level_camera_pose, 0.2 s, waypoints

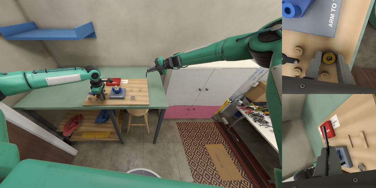R 60 357 621, -81 50 30, 47 87 -16, 4. L -281 501 478, 0 100 0, 1 0 -100, 29. Camera 535, 0 70 72, 100 0 0
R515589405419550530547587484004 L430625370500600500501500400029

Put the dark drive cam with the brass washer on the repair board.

R515589405418550530547587484000 L430626370500600500501500400044
